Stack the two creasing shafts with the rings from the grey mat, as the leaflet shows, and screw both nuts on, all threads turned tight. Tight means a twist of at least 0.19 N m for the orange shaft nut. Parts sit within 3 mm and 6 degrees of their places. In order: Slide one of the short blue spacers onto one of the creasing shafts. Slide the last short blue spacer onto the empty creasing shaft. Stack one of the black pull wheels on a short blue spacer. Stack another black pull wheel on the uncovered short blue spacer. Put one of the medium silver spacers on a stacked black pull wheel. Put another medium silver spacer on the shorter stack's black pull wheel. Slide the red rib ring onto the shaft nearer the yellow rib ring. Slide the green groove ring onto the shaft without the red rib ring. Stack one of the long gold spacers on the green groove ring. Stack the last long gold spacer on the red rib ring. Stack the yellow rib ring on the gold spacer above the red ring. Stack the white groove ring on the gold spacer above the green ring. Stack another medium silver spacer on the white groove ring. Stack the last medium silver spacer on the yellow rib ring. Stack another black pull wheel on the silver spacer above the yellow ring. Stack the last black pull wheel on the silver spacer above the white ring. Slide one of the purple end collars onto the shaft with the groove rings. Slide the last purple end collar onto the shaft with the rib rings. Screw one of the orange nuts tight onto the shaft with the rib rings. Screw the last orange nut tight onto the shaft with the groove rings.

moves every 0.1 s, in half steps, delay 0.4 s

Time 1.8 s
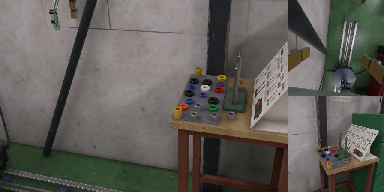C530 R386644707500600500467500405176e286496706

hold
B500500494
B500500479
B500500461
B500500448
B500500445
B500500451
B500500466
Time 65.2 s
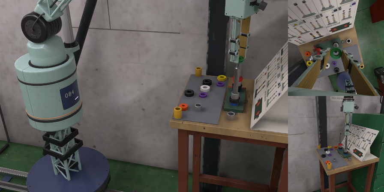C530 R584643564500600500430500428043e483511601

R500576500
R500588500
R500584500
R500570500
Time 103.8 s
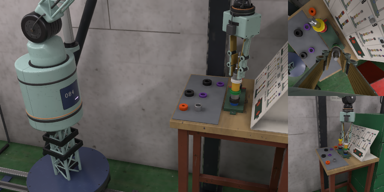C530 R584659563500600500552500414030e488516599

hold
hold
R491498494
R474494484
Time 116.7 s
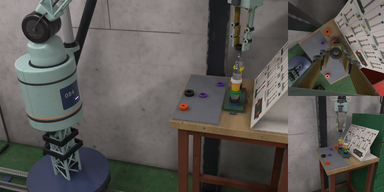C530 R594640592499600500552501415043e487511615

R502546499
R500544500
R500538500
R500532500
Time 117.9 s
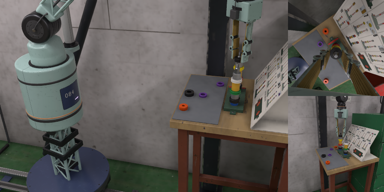C530 R594654592500600500552500414043e491515615

hold
hold
R488498494
R470494482
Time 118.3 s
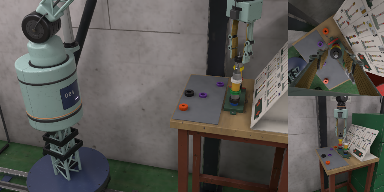C530 R594654592500600500552500414059e491515615

R446498474
R425510476
R413528487
R413544501
R415554510
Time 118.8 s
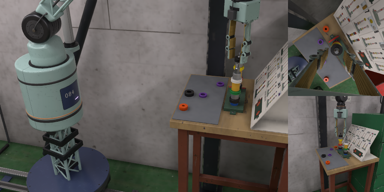C530 R589653589500600500552500414059e489513614

R415558515
R415560517
R416560516
R419556517
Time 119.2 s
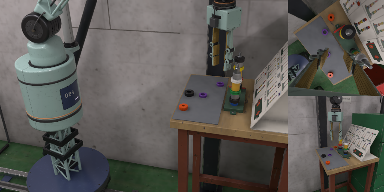C530 R571661588501600500552499414059e480505612

R425552515
R439544513
R454532507
R472518505
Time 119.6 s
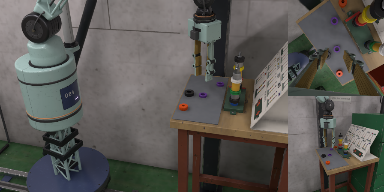C530 R550675592501600500552499415059e476501612

hold
hold
hold
R500502500
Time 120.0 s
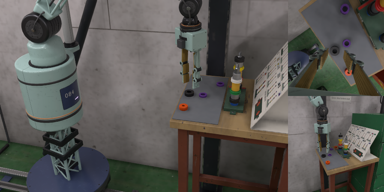C530 R540683594501600500552499415059e475500612

R500510500
R500526500
R500538500
R500542500
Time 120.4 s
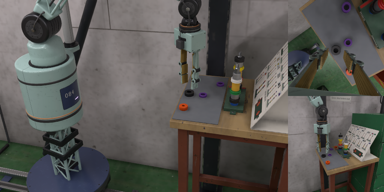C530 R540683594500600500552500414059e476501612

R500534500
R500526500
R500514500
hold
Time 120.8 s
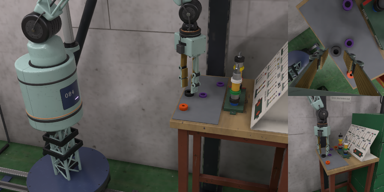C530 R540690594500600500552500414059e480505611

hold
R500498500500500500478
R500500500
hold
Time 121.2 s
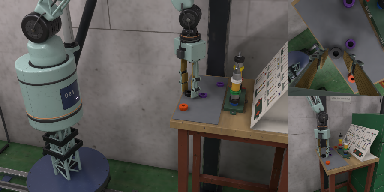C530 R540694594500600500552500414059e483507610

hold
hold
hold
R500496500
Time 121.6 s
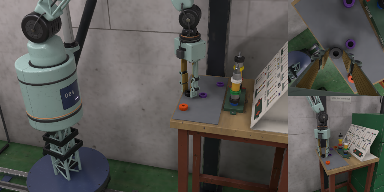C530 R540694594500600500552500414043e483507610

R500474500
R503446498
R513418491500502500500
R528406481501506502500
R541402472501506502500
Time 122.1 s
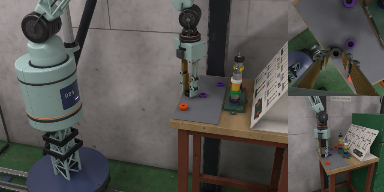C530 R540692594500600500552500414043e481506610

R551406465501506502500
R556408461
R558410460500506500500
R561412458499506498500
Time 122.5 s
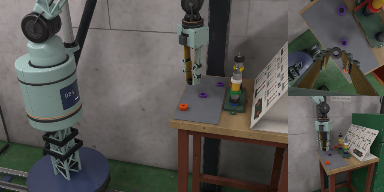C530 R545672590500600500549500413043e472497612

R566418455497506499500
R574430449498506501500
R582446446500506500500
R584468442499506498500
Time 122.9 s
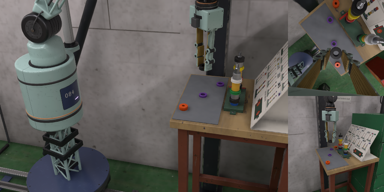C530 R557652582500600501546501411043e469495610

R582488443
R566504455498504497500
R544510469
R521508485
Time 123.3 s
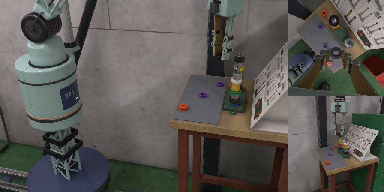C530 R574640571498600501542502409043e475502605

R508502494
hold
hold
R500518500
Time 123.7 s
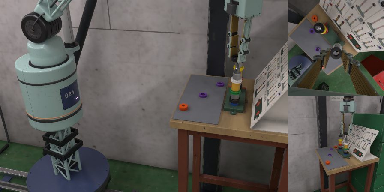C530 R584640564498600501540501408043e482510601

R500536500
R500548500
R499546498
R499540498
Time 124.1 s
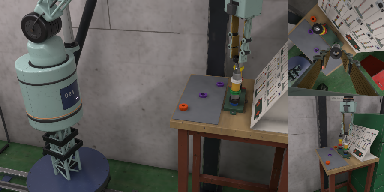C530 R584641564500600500540500408043e483510601

R500530500
R500516500
R500506500
hold
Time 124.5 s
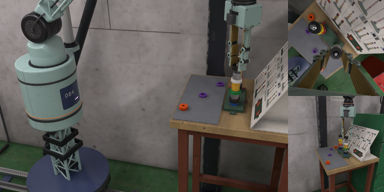C530 R584652563499600500540500408043e486514600

hold
R500502500500500500514
hold
hold
hold
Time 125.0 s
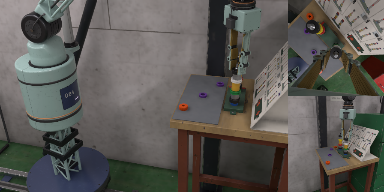C530 R584654563500600500540500408043e486514600

R488496494
R467494484
R444502490500494500500
R429522510500484500500
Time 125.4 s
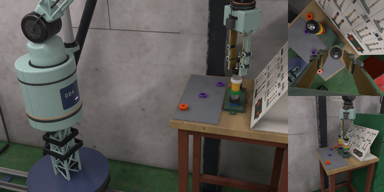C530 R584654563500600500540500408057e486514600

R430546536500476500495
R444560556500472500500
R454568568499468503500
R459570572499468503500
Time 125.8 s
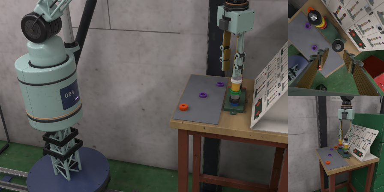C530 R573656563500600500545500411057e480508599

R459568567501470502500
R461564563501470502500
R469554553501476502500
R477540540501484502500
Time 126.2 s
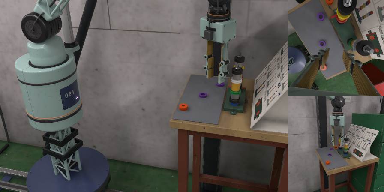C530 R562670576501600499564499423052e479506605

R486522522501492502500
R494508509
R499500503503500501500
R500500500
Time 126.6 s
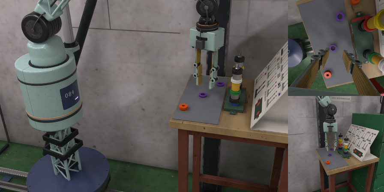C530 R556682588501600499577499436052e482507610

hold
R500510500
R500528500
R500540500
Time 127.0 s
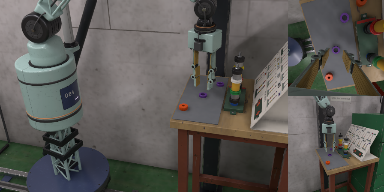C530 R555683589500600500578500437052e482507610

R500542500
R500534500
R499526498
R500514500
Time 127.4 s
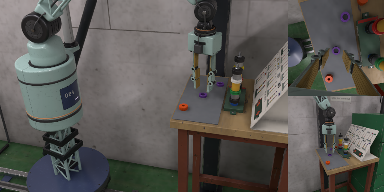C530 R555687589500600500578500437052e484509609

R500506500
hold
hold
R498498501500500500478
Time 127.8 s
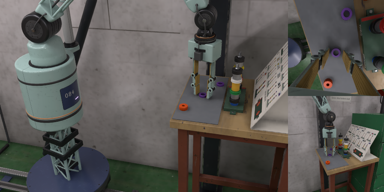C530 R555694589500600500578500437052e488514608

hold
R500500500
hold
hold
hold
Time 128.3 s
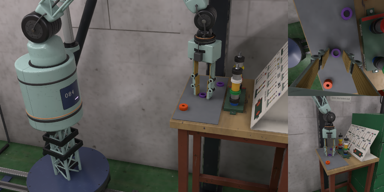C530 R555694589500600500578500437052e488514608

R500488500
R500466500
R503440498500498500500
R510422490500494500500
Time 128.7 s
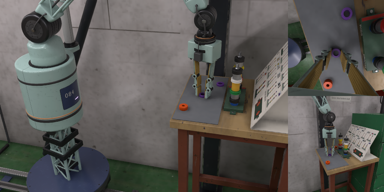C530 R555694589500600500578500437034e488514608

R519412482501490502500
R527408476501490502500
R532410473501490502500
R536410471499488503500
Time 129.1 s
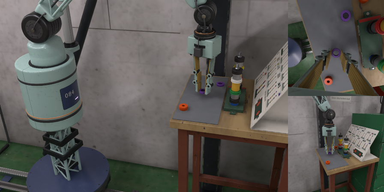C530 R555685588501600500578499438034e482507609

R538412467499488503500
R541414464500488500500
R546420461500488500500
R553428456500488500500
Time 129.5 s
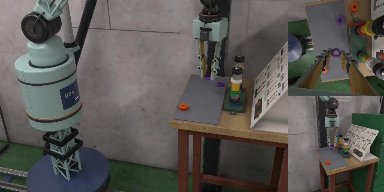C530 R560667584501600500582500443034e477502609

R558446450500488500500
R562468445499490498500
R556490454499492498500
R542504466499494498500
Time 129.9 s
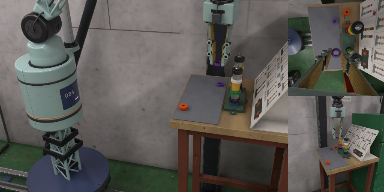C530 R570646576500600501588500452034e475501607

R526508477
hold
hold
hold
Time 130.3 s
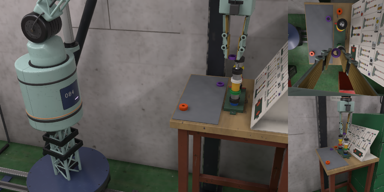C530 R581640566499600501591502458034e480507602

hold
R502514499
R502526499
R500534500
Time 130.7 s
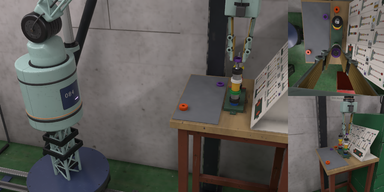C530 R584641564500600501591501459034e482510601

R498532501
R500528500
R500522500
R500510500
